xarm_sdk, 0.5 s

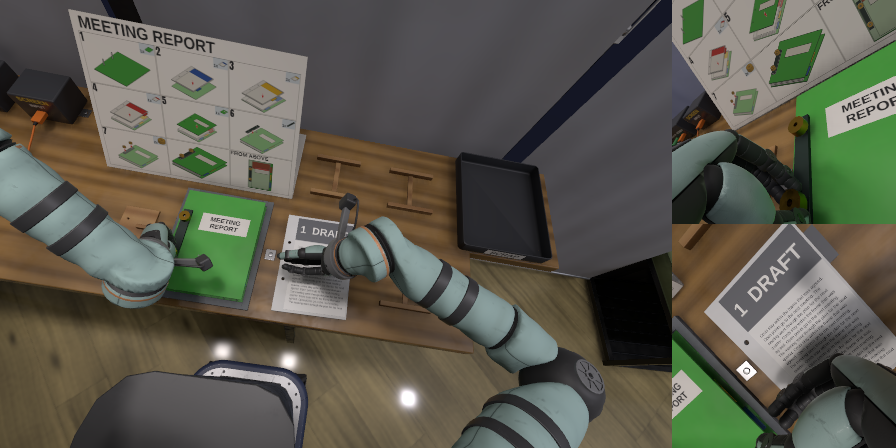R 397 -91 109, 1 94 -34, 0 -34 -94, 15, tips 13 26 104, 18 53 105, 3 53 105. L 397 134 46, 0 0 -100, -83 -55 -1, 13, tips 13 -27 104, 19 -51 106, 3 -53 106. Base. Camera 212 -136 679, 43 -5 -90, 12 -99 12
right.set_servo_cartesian([396.7, -91.4, 109.4, -109.7, 0.1, -0.6])
right.set_gripper_position(158)
right.move_thumb(12.9, 25.7, 104.1)
right.move_index(17.8, 53.3, 105.3)
right.move_middle(3.3, 53.3, 105.4)
left.set_servo_cartesian([397.3, 134.3, 45.7, -179.7, 0.1, -56.6])
left.set_gripper_position(138)
left.move_thumb(12.5, -26.6, 103.6)
left.move_index(18.7, -51.5, 105.7)
left.move_middle(3.3, -53.1, 105.6)
base.move(0.0, 0.0, 0.0)

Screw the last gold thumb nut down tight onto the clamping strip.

right.set_servo_cartesian([395.5, -90.9, 110.0, -109.8, 0.0, -0.6])
right.set_gripper_position(160)
right.move_thumb(13.0, 25.0, 104.1)
right.move_index(18.5, 53.2, 105.2)
right.move_middle(3.2, 53.3, 105.5)
left.set_servo_cartesian([394.0, 135.4, 46.4, -180.1, -0.3, -32.8])
left.set_gripper_position(212)
left.move_thumb(13.2, -22.5, 103.8)
left.move_index(18.1, -55.5, 106.3)
left.move_middle(3.2, -57.2, 105.9)
base.move(0.0, 0.1, 0.0)
